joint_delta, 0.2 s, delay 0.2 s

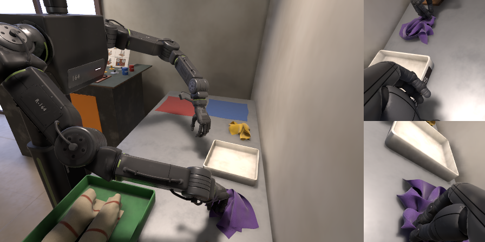R joints 44 16 -34 44 68 -57 -62, 618 -148 836, 1 2 -100, 51 86 2, 0, tips 14 31 107, 18 42 105, 5 40 106, -11 39 102, -23 40 92. L joints 70 47 -97 93 85 -43 2, 499 155 913, -26 0 -96, -69 70 19, 32, tips 13 -17 104, 18 -61 105, 3 -62 105, -10 -62 102, -23 -64 92. Torso joints 831. Base. Camera 627 -608 1383, -21 85 -48, 97 26 3

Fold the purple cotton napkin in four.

R430576496731446465681500t502534485i497484493m499491495r500500500l500501500 L500500500499500500500501t500501500i500499500m500500500r500500500l499500500 B500500500
